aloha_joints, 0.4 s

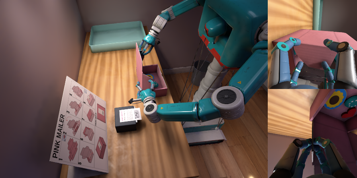R joints 44 37 -48 113 34 -75 -6, 504 -106 178, 56 30 -77, 13 89 44, 1, tips 0 -6 123, 8 0 123, 0 8 123, -7 0 123. L joints 54 48 -74 61 -11 61 -67, 528 175 153, 4 -97 -25, 72 -14 68, 73, tips 0 43 123, 44 0 123, 0 -44 123, -43 0 123. Torso joints 488. Base. Camera 605 751 795, -2 -66 -75, -99 9 -6
[0.941, 0.837, -1.292, 1.058, -0.197, 1.058, -1.169, 0.58, 0.000, 0.043, 0.123, 0.044, 0.000, 0.123, 0.000, -0.044, 0.123, -0.043, 0.000, 0.123, 0.761, 0.646, -0.832, 1.979, 0.592, -1.306, -0.106, 0.01, 0.000, -0.006, 0.123, 0.008, 0.000, 0.123, 0.000, 0.008, 0.123, -0.007, 0.000, 0.123, 0.488, 0.000, 0.000, 0.000]

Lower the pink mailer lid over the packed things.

[0.940, 0.841, -1.292, 1.169, -0.210, 0.953, -1.143, 0.46, 0.000, 0.035, 0.123, 0.036, 0.000, 0.123, 0.000, -0.036, 0.123, -0.035, 0.000, 0.123, 0.785, 0.442, -0.878, 1.953, 0.305, -1.626, 0.255, 0.00, 0.001, 0.009, 0.113, -0.020, -0.003, 0.102, 0.001, -0.017, 0.106, 0.025, -0.001, 0.091, 0.488, 0.000, 0.000, 0.000]
